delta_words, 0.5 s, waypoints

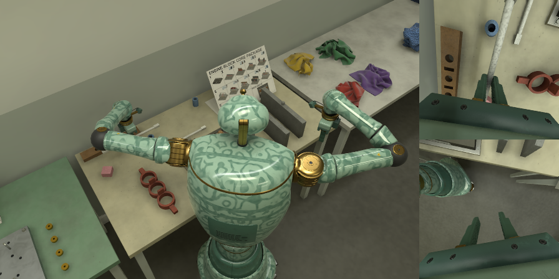R 454 1113 965, 2 100 0, 54 -1 84, 42. L -460 1287 1139, -1 100 1, 57 1 -82, 12. Base. Camera 2221, -3 76 65, 100 4 0

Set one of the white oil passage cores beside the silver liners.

R right 0 tipaway 0 L right 197 up 52 away 3 tipright 1 close 12 B500500500
